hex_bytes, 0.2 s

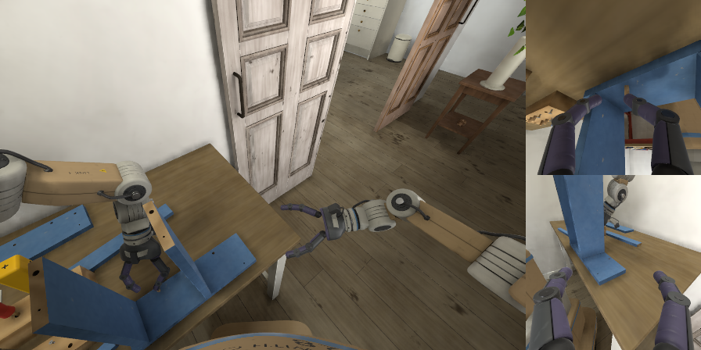R 69 540 280, -97 24 -3, -3 0 100, 124, tips 0 -71 146, 0 70 147. L -309 621 154, -2 86 -51, 99 8 9, 32, tips 0 23 145, 0 -25 147. Base. Camera 671, 0 75 66, 100 0 0

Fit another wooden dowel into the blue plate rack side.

8008008008008008000468008008008008008008027FC804800800800B8580080F805800800800800800800
